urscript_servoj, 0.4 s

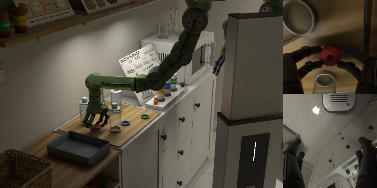R joints -13 -47 84 81 107 163 30, 366 -129 1031, 0 0 -100, 0 100 0, 126, tips 18 -74 147, 18 74 147, -18 74 147, -18 -74 147. L joints 64 19 11 61 145 109 23, 290 625 825, 0 0 -100, -53 85 0, 34, tips 18 26 130, 18 -24 130, -18 -23 130, -18 24 131. Torso joints 813. Base. Camera -1525 891 1749, 89 -25 -38, -27 -96 -1
servoj([-0.2299, -0.8250, 1.4684, 1.4131, 1.8602, 2.8463, 0.5190]) # right
rq_move(0) # right
set_thumb([0.018, -0.074, 0.147]) # right
set_index([0.018, 0.074, 0.147]) # right
set_middle([-0.018, 0.074, 0.147]) # right
set_ring([-0.018, -0.074, 0.147]) # right
servoj([1.1154, 0.3244, 0.1908, 1.0619, 2.5284, 1.9109, 0.3973]) # left
rq_move(186) # left
set_thumb([0.018, 0.026, 0.130]) # left
set_index([0.018, -0.024, 0.130]) # left
set_middle([-0.018, -0.023, 0.130]) # left
set_ring([-0.018, 0.024, 0.131]) # left
set_torso([0.813])
set_base([0.000, 0.000, 0.0000])

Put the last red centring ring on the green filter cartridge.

servoj([-0.2311, -0.8236, 1.4681, 1.4119, 1.8597, 2.8466, 0.5199]) # right
servoj([1.1149, 0.3177, 0.2100, 1.0749, 2.5069, 1.9526, 0.3765]) # left
rq_move(216) # left
set_thumb([0.018, 0.019, 0.127]) # left
set_index([0.018, -0.011, 0.124]) # left
set_middle([-0.018, -0.011, 0.125]) # left
set_ring([-0.018, 0.011, 0.125]) # left
set_base([0.000, 0.000, -0.0001])
